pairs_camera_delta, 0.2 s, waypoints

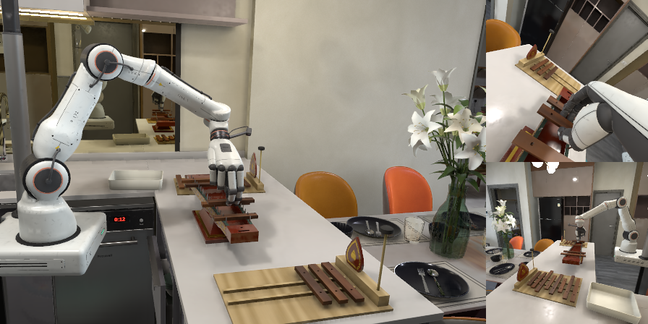R -40 119 1319, -3 98 20, 29 20 -94, 19, tips 21 47 176, 33 87 178, 9 88 177, -15 61 79, -31 60 73. Base. Camera 589, 5 -97 -24

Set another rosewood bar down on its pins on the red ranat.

position x=+0 y=+1 z=-1 grip=-15 thumb thumb_x=+2 thumb_y=+24 thumb_z=-8 index index_x=-2 index_y=-14 index_z=-5 middle middle_x=-1 middle_y=-13 middle_z=-6 ring ring_x=+0 ring_y=+0 ring_z=+0 little little_x=+1 little_y=-1 little_z=+0 | base forward=+0 left=+0 turn_left=+0.0
